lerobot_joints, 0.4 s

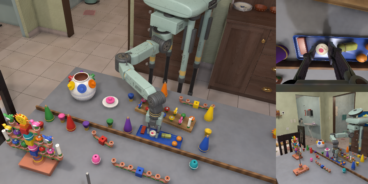R joints 9 93 -89 82 -87 91 -126, 720 317 27, 0 0 -100, -35 94 0, 36. Torso joints 608. Base. Camera 1468 773 1085, -60 -45 -66, -63 78 3
{"j1.pos": 8.6, "j2.pos": 92.8, "j3.pos": -89.2, "j4.pos": 82.5, "j5.pos": -87.2, "j6.pos": 91.2, "j7.pos": -126.5, "grip.pos": 30, "t1.pos": 607.6, "forward.pos": 0.0, "left.pos": 0.0, "turn_left.pos": 0.0}

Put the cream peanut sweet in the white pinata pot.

{"j1.pos": 11.2, "j2.pos": 98.2, "j3.pos": -85.1, "j4.pos": 82.8, "j5.pos": -81.6, "j6.pos": 97.2, "j7.pos": -119.8, "grip.pos": 28, "t1.pos": 607.5, "forward.pos": -0.2, "left.pos": 0.0, "turn_left.pos": 0.0}
